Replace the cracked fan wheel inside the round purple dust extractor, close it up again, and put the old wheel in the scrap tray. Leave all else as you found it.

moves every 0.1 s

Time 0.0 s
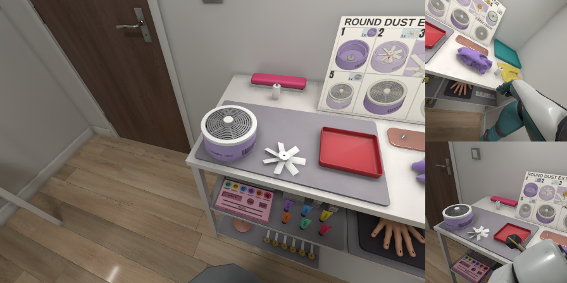C547 R625595245500600500570500572096t515488623i521606624m504606625r487607622l472604602e589524150 E544542

R499498500
R498495500
R498488500e498490499
R498479500500500499500e497477501
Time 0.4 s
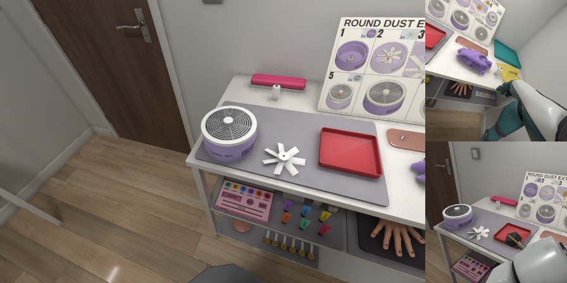C547 R625594245500600500570500572096t515488623i521606624m504606625r487607622l472604602e589525151 E544542

R499471500e495466502
R498472500e496467503
R498476500e496470503
R499480501e498473503
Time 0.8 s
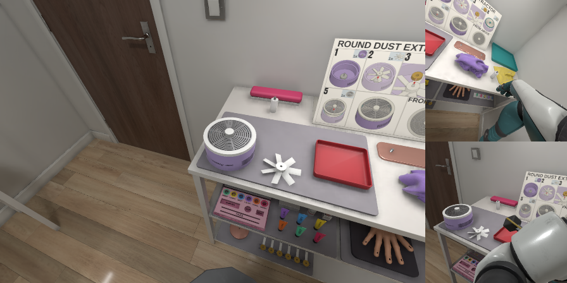C546 R628594248500600500570500571096t515488623i521606624m504606625r487607622l472604602e590520155 E544542

R500480501e498474503
R499481501e499476502
R498480501e498476502
R498481501e499477502
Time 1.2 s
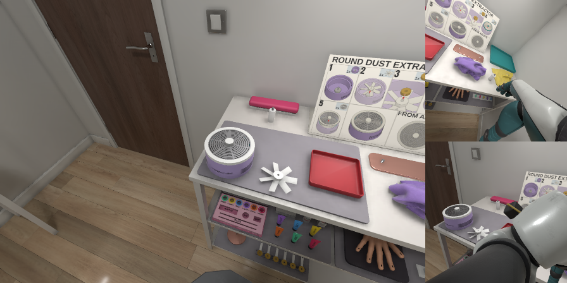C545 R631595250500600500570500571096t515488623i521606624m504606625r487607622l472604602e591518160 E544542

R499481500e499477502
R499483500e501477503
R499489501e502482503
R499496501e502494502
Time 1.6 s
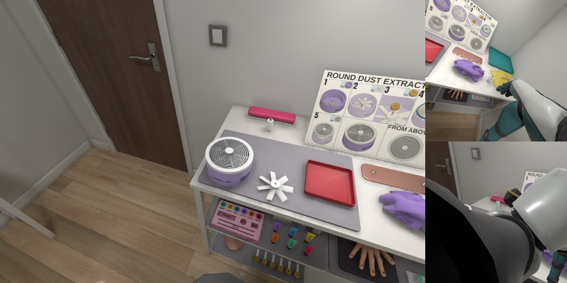C544 R633599252500600500570500571096t515488623i521606624m504606625r487607622l472604602e593517164 E544542

R499500501500500501500
hold
hold
hold
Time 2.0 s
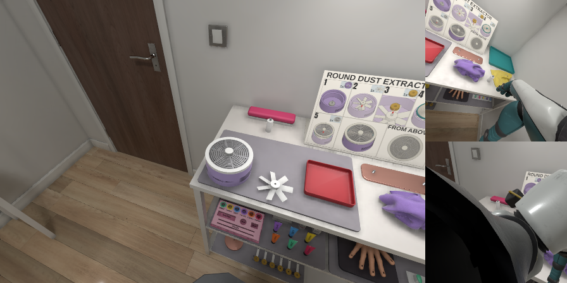C544 R633599252499600500570500571096t515488623i521606624m504606625r487607622l472604602e593516164 E544542

hold
B499505506
R499498500 B499514516
B497525527
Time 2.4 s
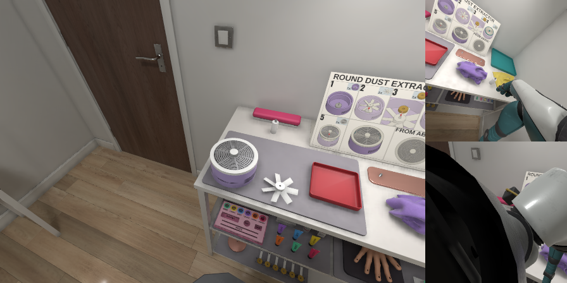C543 R632599253499600501570500571096t515488623i521606624m504606625r487607622l472604602e592516164 E544542

B496535537
B494544548
B493552556
B492559564
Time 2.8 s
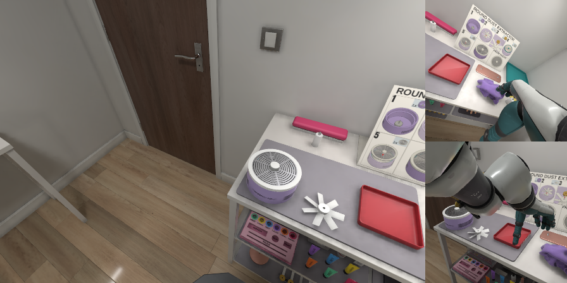C544 R632599253499600500570501571096t515488623i521606624m504606625r487607622l472604602e593515161 E544542

B491563568
B490565572
B489567574
B490566574
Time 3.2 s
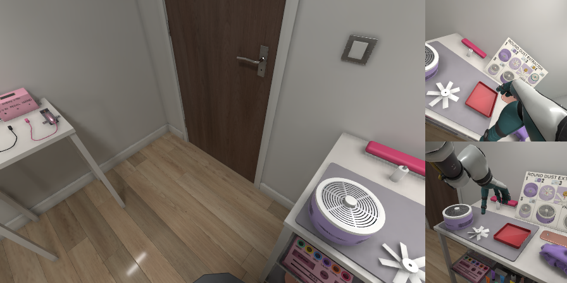C544 R632599252499600500570501571096t515488623i521606624m504606625r487607622l472604602e593516159 E544542

B490564570
B491560565
B492555560
B494547552
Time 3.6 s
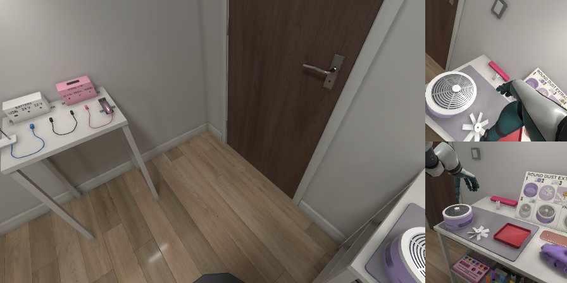C544 R633598252500600500570500571096t515488623i521606624m504606625r487607622l472604602e594516159 E544542

B495538542
B496529532
B498519521
hold
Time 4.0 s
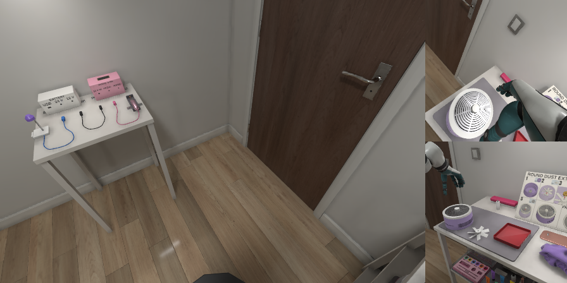C544 R634598252500600500570500571096t515488623i521606624m504606625r487607622l472604602e594517162 E544542

hold
hold
hold
hold
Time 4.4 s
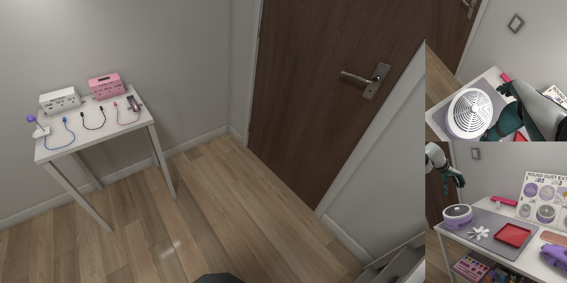C544 R633599252499600500570500571096t515488623i521606624m504606625r487607622l472604602e592516164 E544542

hold
hold
hold
hold
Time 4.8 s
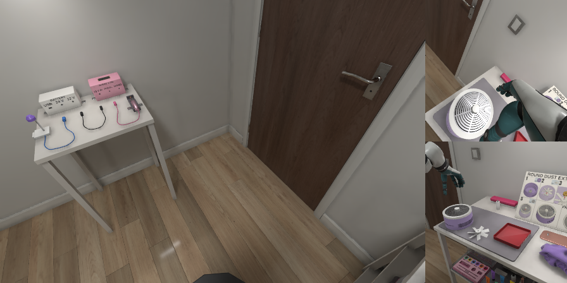C544 R633599252499600500570500571096t515488623i521606624m504606625r487607622l472604602e593516164 E544542

hold
hold
E499500
E488500
E466500
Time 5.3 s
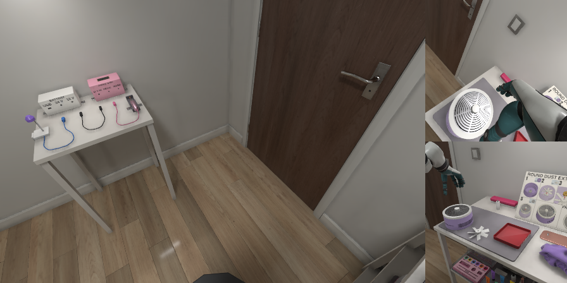C544 R633599254499600500569500572096t515488623i521606624m504606625r487607622l472604602e593516165 E544542

E436500
E404500
E376500
E355500
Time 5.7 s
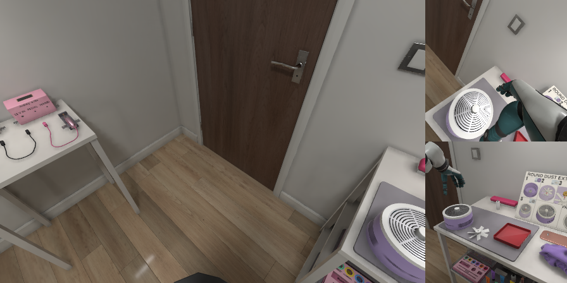C544 R616598298499600500541500591096t515488623i521606624m504606625r487607622l472604602e608516201 E524542

E341499
E335499
E338499
E349500
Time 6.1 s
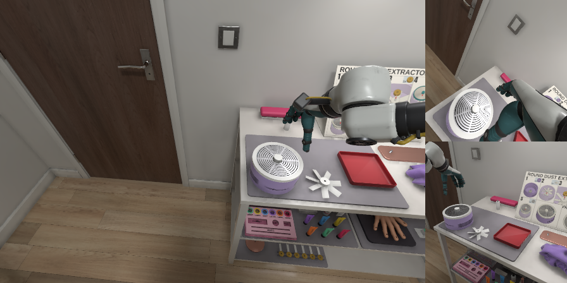C545 R544599358500600500475500597096t515488623i521606624m504606625r487607622l472604602e599516279 E485542

E369500
E395500
E427500
hold
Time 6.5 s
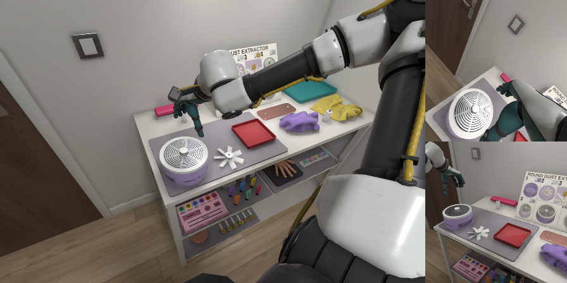C544 R476599366500600499432500573096t515488623i521606624m504606625r487607622l472604602e562516322 E457542

hold
hold
hold
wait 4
Ri501500500r500495501
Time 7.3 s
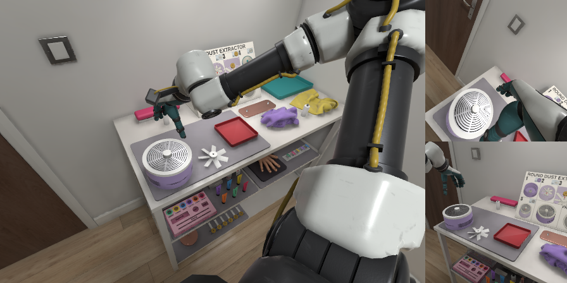C544 R467599364500600499427500569096t515488623i521606624m504606625r487607622l472604602e556516326 E453542

Rm501500500r500472499l501485506
Ri502500500m502500500r501440477l505454502
Rr502441452l507436478
Rr504465447l506452454
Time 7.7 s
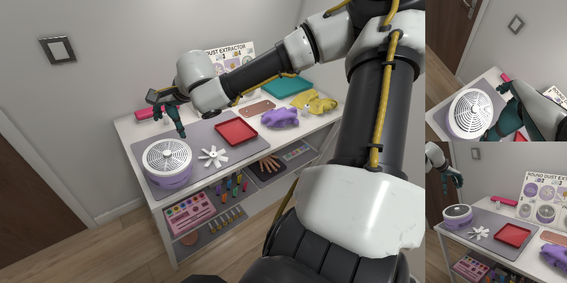C544 R467599364500600499427500569096t515488623i523605624m506606625r488549601l475559604e556516326 E453542

Rr502491466
Rl501499477
Rr500500497l501500495
Rl501500498
